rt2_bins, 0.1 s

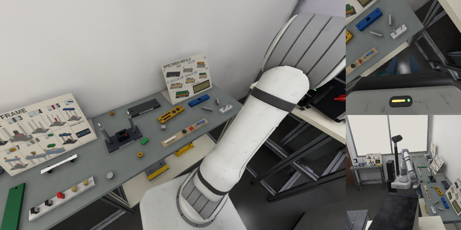R 367 -458 246, 39 -13 -91, -30 -95 0, 32. Base. Camera 7 134 733, 62 -23 -75, -33 -94 1

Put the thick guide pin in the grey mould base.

0 128 128 128 128 128 128 182 134 129 134
